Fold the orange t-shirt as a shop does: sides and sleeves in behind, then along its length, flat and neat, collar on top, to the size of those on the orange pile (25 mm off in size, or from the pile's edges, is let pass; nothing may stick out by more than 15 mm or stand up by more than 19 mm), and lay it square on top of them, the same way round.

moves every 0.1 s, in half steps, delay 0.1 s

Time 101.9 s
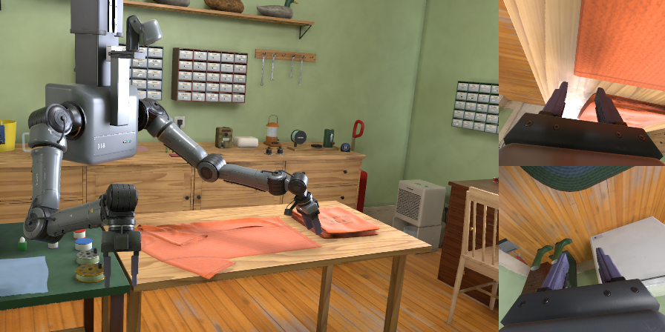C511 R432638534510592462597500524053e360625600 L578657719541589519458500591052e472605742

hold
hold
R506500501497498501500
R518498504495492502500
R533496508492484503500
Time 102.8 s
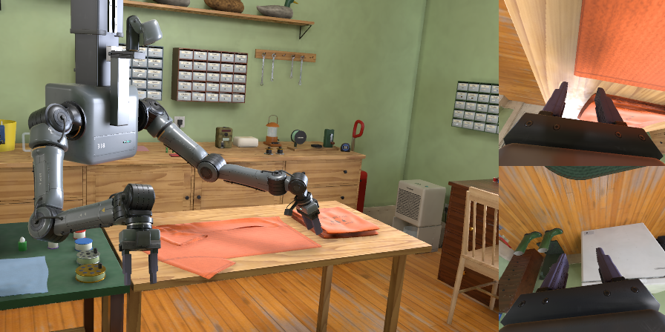C511 R446637538515587453589509545053e364625600 L578657719541589519458500591052e472604742

R626486556470442508500
R640484578466436507500
R652484605464426506500e538492508
R658486632463418505500
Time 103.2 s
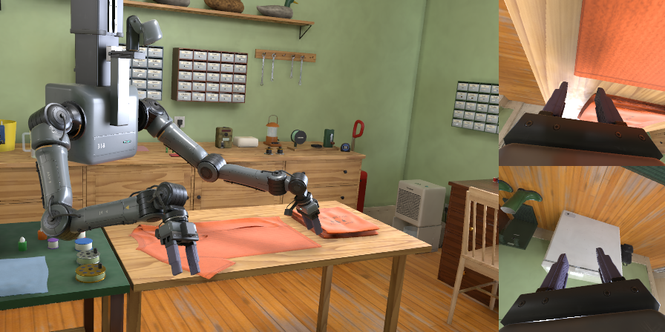C511 R474634553533576444560529575053e373623601 L578657719541589519458500591052e472604742

R657488662464414502500e545488511
R650490694466410498500e550482511
R631492721471410496500e552478510
R607492736477412492500e556470507
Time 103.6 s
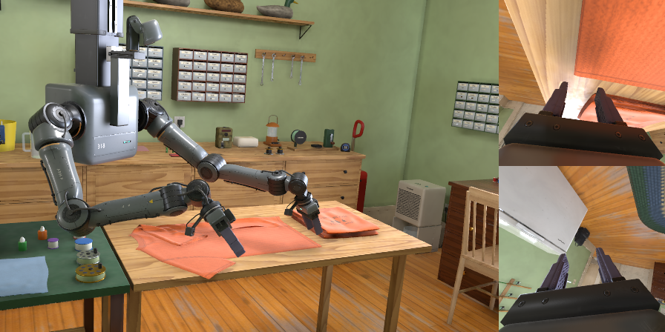C511 R508631591566562458504553585053e383619602 L578657719541589519458500591052e472605742

R580490742490418489500e557460504 L500500500
R552490736502428490500e561450501
R524494721513436495500e563440497
R494502699521446503500e560430494
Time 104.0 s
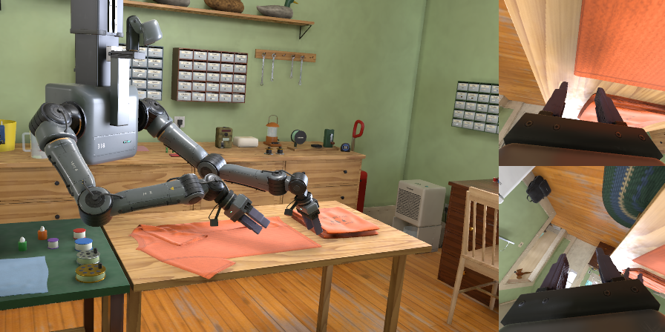C511 R523629643583555498463559571053e396610603 L578657719541589519458500591052e472604742

R469516668522454514500e557424495
R451532629521464527500e553420495
R438548590516474538500e549416498
R426560552508482545500e542414499
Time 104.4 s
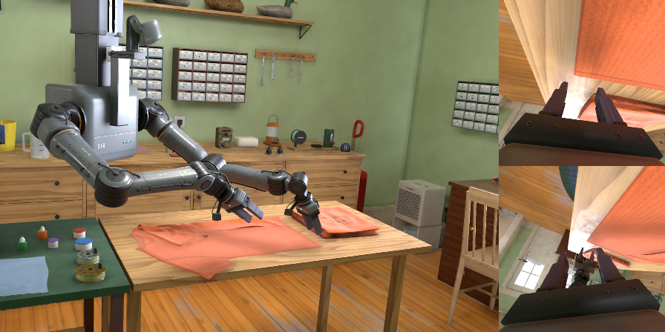C511 R516634676571563531435542563053e409594603 L578657719541589519458500591052e472604742

R421568515502490549500e537414501
R420566482495498550500e530418502
R421560456488506552500e525422507
R425550438484512550500e525426513
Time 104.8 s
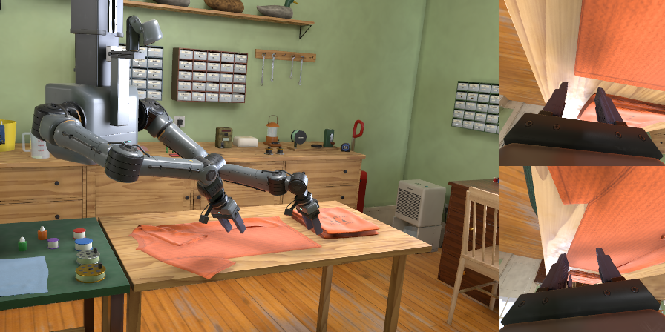C511 R498649677542584534421516559053e417576603 L578657719541589519458500591052e472604742

R432538426480514544500e518434513
R438526422478516539500e514444513
R446516421478520534500e513450515
R453508424479520528500e510452513
